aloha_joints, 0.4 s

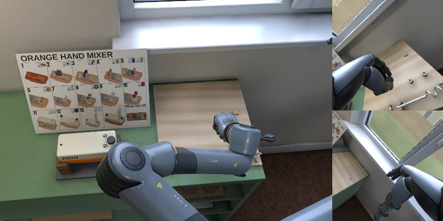R joints 25 90 27 107 -89 104 -157, 421 -331 405, 0 0 -100, 100 0 0, 96, tips 17 -13 122, 29 106 123, 6 107 125, -18 107 121. L joints 100 54 -104 138 43 -68 109, 450 -22 111, 4 -2 -100, -98 21 -4, 16, tips 17 -31 123, 25 -64 125, 6 -65 124, -13 -41 58. Torso joints 601. Camera 104 381 1011, 48 -24 -84, -41 -91 4
[1.750, 0.938, -1.818, 2.413, 0.749, -1.184, 1.900, 0.17, 0.017, -0.031, 0.123, 0.025, -0.064, 0.125, 0.006, -0.065, 0.124, -0.013, -0.041, 0.058, 0.432, 1.574, 0.468, 1.860, -1.551, 1.814, -2.734, 1.00, 0.017, -0.013, 0.122, 0.029, 0.106, 0.123, 0.006, 0.107, 0.125, -0.018, 0.107, 0.121, 0.601]

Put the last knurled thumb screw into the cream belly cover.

[1.785, 1.186, -1.836, 2.482, 0.849, -1.255, 1.923, 0.01, 0.018, -0.047, 0.118, 0.024, -0.054, 0.121, 0.006, -0.056, 0.121, -0.013, -0.042, 0.057, 0.433, 1.576, 0.466, 1.860, -1.551, 1.813, -2.734, 1.00, 0.017, -0.013, 0.122, 0.029, 0.106, 0.124, 0.006, 0.107, 0.125, -0.018, 0.107, 0.121, 0.601]
